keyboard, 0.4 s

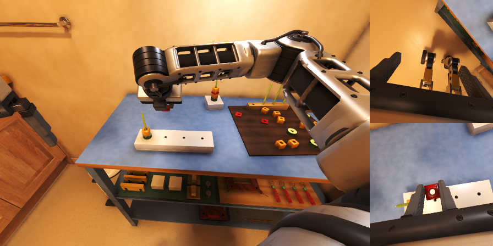R -63 263 400, 0 79 61, 100 0 -1, 27. L -310 201 160, 0 100 0, 90 0 44, 110. Camera 1255, 0 65 76, 100 0 0

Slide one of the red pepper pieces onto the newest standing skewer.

R> a68 r7 s11 e2 x1
